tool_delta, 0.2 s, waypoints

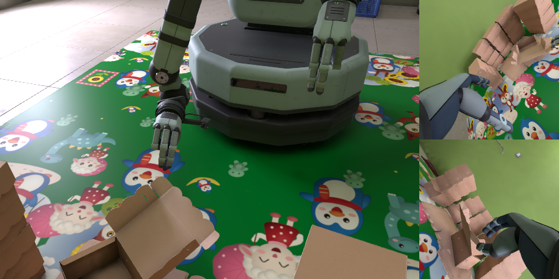R -89 440 581, -15 68 -72, 9 -71 -69, 22, tips 12 22 105, 20 56 105, 5 56 105, -9 34 56. L 182 246 571, 0 100 0, 32 0 95, 81, tips 13 11 103, 20 -89 104, 5 -89 105, -9 -34 56. Camera 590, 0 55 83, 100 0 0

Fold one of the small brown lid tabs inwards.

R502500509500500500499t500501500i500499500m500500500r500500500 L500500500500500500500t500500500i500500500m500500500r500500500
